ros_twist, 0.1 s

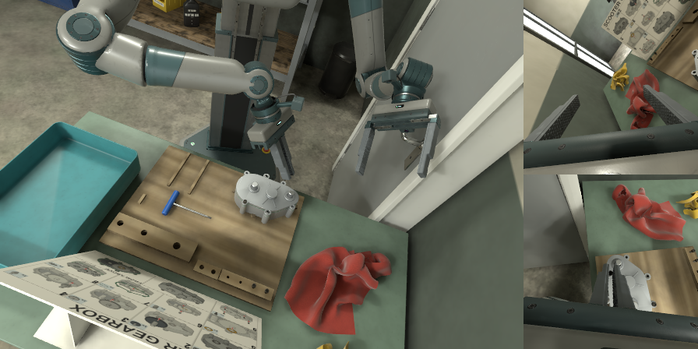R 561 101 120, 34 45 -83, 81 -59 0, 8. L 643 289 268, 88 -32 -36, -48 -55 -68, 128. Base. Camera 1041 -102 757, -58 17 -79, 4 98 18

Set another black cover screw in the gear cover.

right_twist: {linear: {x: -0.010, y: 0.000, z: -0.039}, angular: {x: 0.00, y: 0.00, z: 0.00}}
right_gripper: {position: 0.000}
left_twist: {linear: {x: 0.000, y: 0.000, z: 0.000}, angular: {x: 0.00, y: 0.00, z: 0.00}}
left_gripper: {position: 0.128}
cmd_vel: {linear: {x: 0.000, y: 0.000}, angular: {z: 0.00}}
